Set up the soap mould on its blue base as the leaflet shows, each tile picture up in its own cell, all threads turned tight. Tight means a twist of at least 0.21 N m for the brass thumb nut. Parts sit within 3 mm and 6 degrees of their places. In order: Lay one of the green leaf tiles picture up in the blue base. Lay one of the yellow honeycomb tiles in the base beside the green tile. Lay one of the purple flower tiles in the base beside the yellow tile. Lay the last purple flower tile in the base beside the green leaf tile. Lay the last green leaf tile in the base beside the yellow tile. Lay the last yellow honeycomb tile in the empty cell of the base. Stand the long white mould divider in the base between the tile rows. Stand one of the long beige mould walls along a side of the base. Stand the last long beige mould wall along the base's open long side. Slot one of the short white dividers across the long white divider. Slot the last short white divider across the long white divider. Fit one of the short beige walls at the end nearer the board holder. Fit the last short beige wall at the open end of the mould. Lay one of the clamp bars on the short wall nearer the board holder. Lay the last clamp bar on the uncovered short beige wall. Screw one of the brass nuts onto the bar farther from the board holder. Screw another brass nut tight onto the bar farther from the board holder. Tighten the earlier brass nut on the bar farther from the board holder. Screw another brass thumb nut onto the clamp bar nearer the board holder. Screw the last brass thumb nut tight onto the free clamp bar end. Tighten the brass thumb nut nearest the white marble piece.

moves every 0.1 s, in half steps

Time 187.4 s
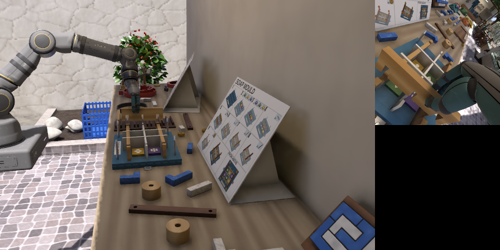C518 R450590565503600500519500402008t513529605i518549606m503549605e366528571

R500512500
R500514498
R500514498502500498500
R500514498
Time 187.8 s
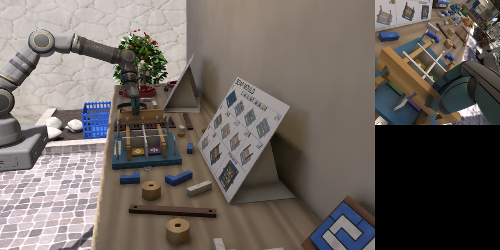C518 R450593565505600501519500402008t513529605i518549606m503549605e366528571

R500512498500500498500
R500512498
R500512498
R500512498
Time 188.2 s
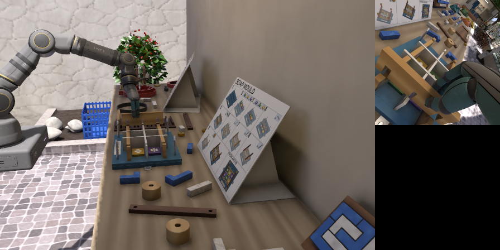C518 R450595565506600500519499402008t513529605i518549606m503549605e366528571

R502512500
R502512500
R500510500
R500510498
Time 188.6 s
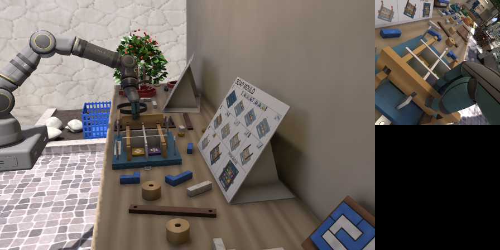C518 R450597565506600500519499402008t513529605i518549606m503549605e366529572

R500510498
R500512498
hold
hold
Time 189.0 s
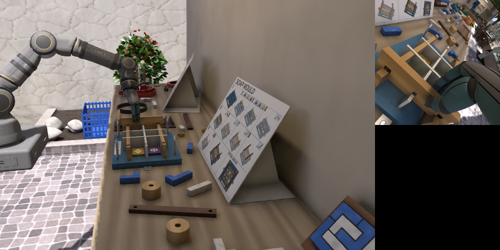C518 R450599565506600500519499402008t513529605i518549606m503549605e366529572

hold
hold
R502500500
R502502500
R502506500502502500500
